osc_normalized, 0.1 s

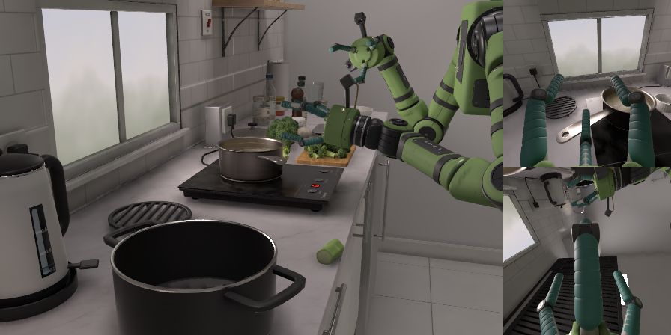R 380 -67 334, 24 97 -7, -92 20 -35, 102. L 476 199 231, 98 -12 14, -17 -91 39, 79. Camera 229 1280 422, 28 -92 -27, -96 -29 0

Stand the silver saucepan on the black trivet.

[0.000, 0.000, 0.000, 0.000, 0.000, 0.000, -1.00, 0.001, -0.044, -0.042, -0.060, 0.022, 0.098, -0.55]
